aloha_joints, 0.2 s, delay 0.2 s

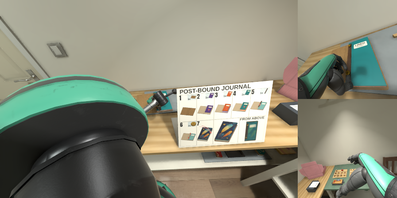R joints 84 118 -32 119 101 -59 72, 379 -427 569, 67 43 -60, 67 -71 24, 96, tips 15 -12 123, 21 106 124, 4 106 125, -13 107 122, -28 104 102. L joints -11 27 16 121 -9 -94 80, 366 482 27, 15 5 -99, -10 -99 -7, 9, tips 17 -29 107, 18 -64 108, 6 -44 74, -10 -40 66, -21 -39 60. Torso joints 270. Base. Head 58 38. Camera 88 73 532, 36 67 -65, 84 -53 -8
[-0.199, 0.473, 0.280, 2.108, -0.151, -1.635, 1.404, 0.10, 0.017, -0.029, 0.107, 0.018, -0.064, 0.108, 0.006, -0.044, 0.074, -0.010, -0.040, 0.066, -0.021, -0.039, 0.060, 1.465, 2.056, -0.560, 2.069, 1.768, -1.036, 1.263, 1.00, 0.015, -0.012, 0.123, 0.021, 0.106, 0.124, 0.004, 0.106, 0.125, -0.013, 0.107, 0.122, -0.028, 0.104, 0.102, 0.270, 0.000, 0.000, 0.000, 1.011, 0.663]

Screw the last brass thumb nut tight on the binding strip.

[-0.199, 0.487, 0.275, 2.105, -0.138, -1.639, 1.416, 0.02, 0.017, -0.034, 0.107, 0.019, -0.059, 0.108, 0.006, -0.044, 0.074, -0.010, -0.040, 0.066, -0.021, -0.039, 0.060, 1.465, 2.056, -0.561, 2.069, 1.768, -1.036, 1.262, 1.00, 0.015, -0.012, 0.123, 0.021, 0.106, 0.124, 0.004, 0.106, 0.125, -0.013, 0.107, 0.122, -0.028, 0.104, 0.102, 0.270, 0.000, 0.000, 0.000, 1.009, 0.662]
